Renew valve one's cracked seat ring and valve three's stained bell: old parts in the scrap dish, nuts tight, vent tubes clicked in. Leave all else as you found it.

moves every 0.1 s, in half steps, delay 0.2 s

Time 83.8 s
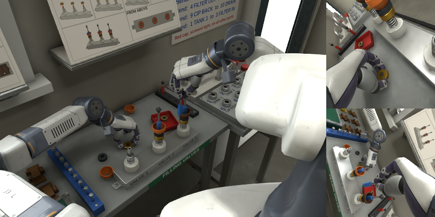C537 R513608405493597524401489513000t515541624i524551625m506553625r490542560l479540554e610603377 L467667414500600499416500446024t515472624i524433625m506433625r490460563l479461557e406609333

L504434472r500500497l500500498e483468478
L506424452l500500498
L510422436r500499497l500499498
L515424426
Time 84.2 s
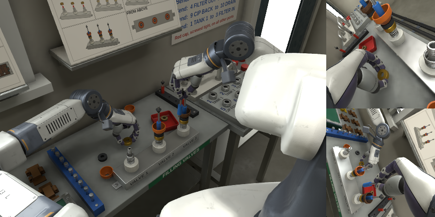C537 R513608405493597524401489513000t515541624i524551625m506553625r490542560l479540554e610603377 L468657411500600500416500446024t515472624i524433625m506433625r490460560l479461554e405606331

L517424426
L518424428t500490497r500499498l500499498
L517428432
L516446443
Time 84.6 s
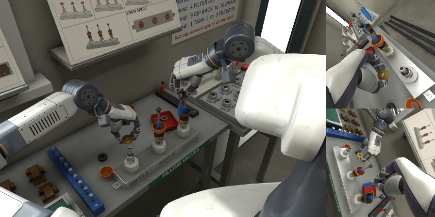C537 R513608405493597524401489513000t515541624i524551625m506553625r490542560l479540554e610603377 L471639394500600500416500446024t515472624i524433625m506433625r490459558l479460552e398599320

L513472454r499499499l500499499
L509498468
L504518486e496498489
L501524498
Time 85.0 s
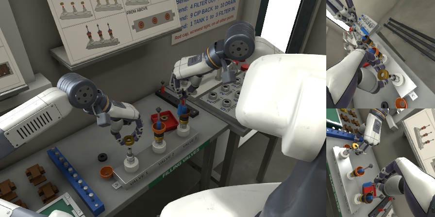C537 R513608405493597524401489513000t515541624i524551625m506553625r490542560l479540554e610603377 L474632384500600500416500446024t515472624i524433625m506433625r490458556l478458551e397597316

L500514500
hold
hold
L499508498
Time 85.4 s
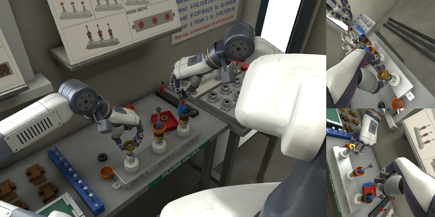C537 R513608405493597524401489513000t515541624i524551625m506553625r490542560l479540554e610603377 L474635383500600500416500446024t515472624i524433625m506433625r490458556l478458550e396597314

L499518498
L499526498
L498528501
L500530500
L500528500t500493499i500504499m500504499r500499500
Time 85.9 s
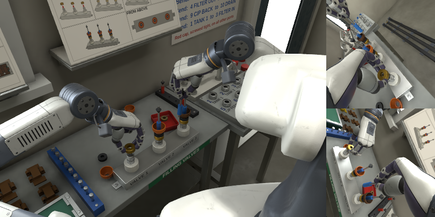C537 R513608405493597524401489513000t515541624i524551625m506553625r490542560l479540554e610603377 L474639383500600499416500446024t515472624i524433625m506433625r490458556l478458550e396598313

L500518500t500498500i500501500m500502500
Lt500501500i500499500m500499500r500501500
Lt500503500i500496500m500497500r500501500
Lt500504500i500494500m500495500
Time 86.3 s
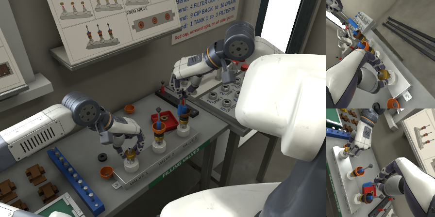C537 R513608405493597524401489513000t515541624i524551625m506553625r490542560l479540554e610603377 L474644383500600499416500446025t515473624i524433625m506433625r490457556l478458550e396600313

Lt500508500i500493500m500492500r500501504l500502503
Lt500506500m500495500l500501503
Lr500501507l501502506
Ll501501503
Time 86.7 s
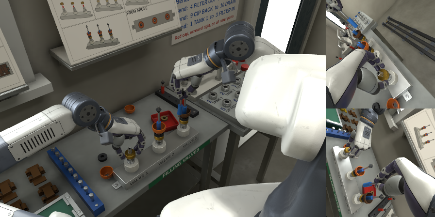C537 R513608405493597524401489513000t515541624i524551625m506553625r490542560l479540554e610603377 L474644383500600500416500446035t515478624i524427625m506427625r490459557l478459551e396600313

Lr500500504
Lr500500502l500500502
Lr500500502
Lr500500502
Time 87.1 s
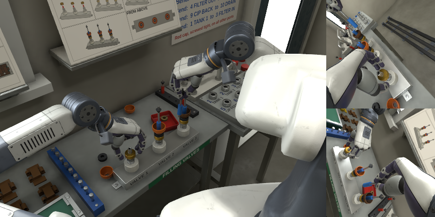C537 R513608405493597524401489513000t515541624i524551625m506553625r490542560l479540554e610603377 L474644383500600500416500446041t515481624i524425625m506425625r490460564l478461556e396600313

Ll501500502
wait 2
L500480500
L498462501
L488454510
L475462520
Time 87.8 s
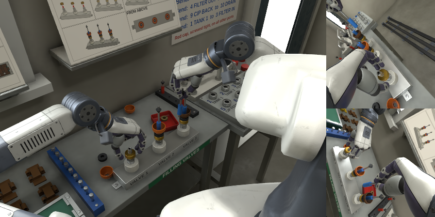C537 R513608405493597524401489513000t515541624i524551625m506553625r490542560l479540554e610603377 L474641383500600500416500446041t515481624i524425625m506425625r490460566l479461559e396599313

L451488538
L432520552
L423550555
L426566552e501514504
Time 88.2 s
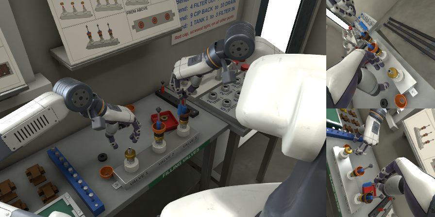C537 R513608405493597524401489513000t515541624i524551625m506553625r490542560l479540554e610603377 L469636387500600500416500446041t515481624i524425625m506425625r490460566l479461559e396598314

L433574541e501510504
L445574534e501512504
L461560522e504518505
L475542514e501512502
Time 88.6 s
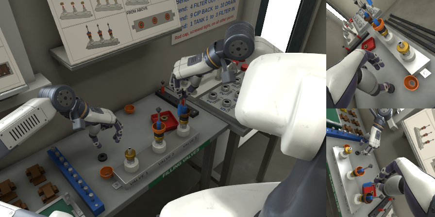C537 R513608405493597524401489513000t515541624i524551625m506553625r490542560l479540554e610603377 L452650399501600499416500446041t515481624i524425625m506425625r490460566l479461559e396601315

L487522506e499502498
Le499504498
hold
hold
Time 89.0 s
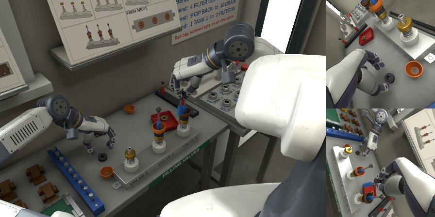C537 R513608405493597524401490513000t515541624i524551625m506553625r490542560l479540554e610603377 L447658401500600500416500446041t515481624i524425625m506425625r490460566l479461559e397603315

hold
L500510500
L498522501
L498536499
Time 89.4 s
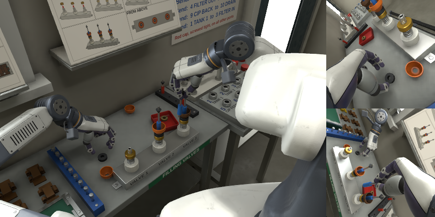C537 R513608405493597524401489513000t515541624i524551625m506553625r490542560l479540554e610603377 L447658401500600500416500446041t515481624i524425625m506425625r490460566l479461559e397603315

L499542498t500495500i500505500m500505500
L500538500
L500526500t500495500i500505500m500505500
L500514500t500496500i500505500m500505500
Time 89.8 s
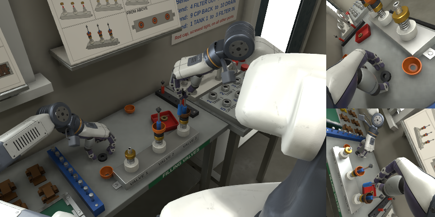C537 R513608405493597524401489513000t515541624i524551625m506553625r490542560l479540554e610603377 L447665401500600499416500446036t515479624i524427625m506427625r490460566l479461559e397605315

Lt500496500i500505500m500505500
Lt500496500i500505500m500505500
Lt500495500i500505500m500505500
Lt500499500i500505500m500505500
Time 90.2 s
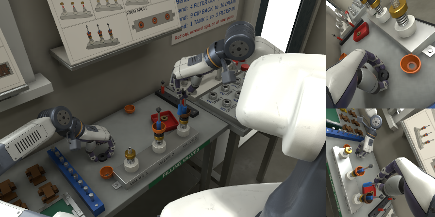C537 R513608405493597524401489513000t515541624i524551625m506553625r490542560l479540554e610603377 L447667401500600500416500446027t515476625i524434625m506433625r490460566l479461559e397606316

Lt500497500i500501500m500501500
Lt500492498i499501499m500502499r500500499
Lt501487497i499503499m500503498r500500497l500500497
Lt501486496i499505498m500505497
L500494500r500500497
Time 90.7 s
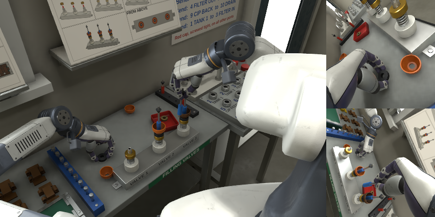C537 R513608405493597524401489513000t515541624i524551625m506553625r490542560l479540554e610603377 L447667401500600500416500446023t515474625i524436625m506435625r490460565l479461559e397606316

L502478499i499506498m500507498r500500497l501499498
L508456498502490499500l501499498
L514440491502474499500t500490498i499505499m499506498r500500497l501499498
L523434485500454500500t500492498i499504499m499505498l500500498
